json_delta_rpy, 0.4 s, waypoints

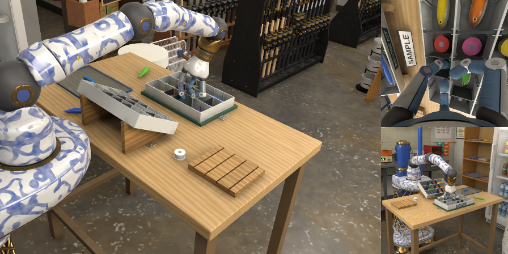R 626 25 41, -31 19 -93, 81 -47 -36, 9, tips 0 0 147, 16 10 108, -16 9 109. Base. Camera -218 -768 647, 63 56 -53, 69 -72 6

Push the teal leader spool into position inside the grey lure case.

{"arm": {"position": {"x": -5.0, "y": -2.4, "z": -0.8}, "rotation": {"roll": -0.1, "pitch": -0.2, "yaw": -1.0}, "thumb": {"thumb_x": 0.0, "thumb_y": 0.0, "thumb_z": 0.3}, "index": {"index_x": 0.5, "index_y": 0.4, "index_z": -0.2}, "middle": {"middle_x": -0.1, "middle_y": 0.0, "middle_z": -0.1}}, "base": {"forward": 0.0, "left": 0.9, "turn_left": 0.0}}
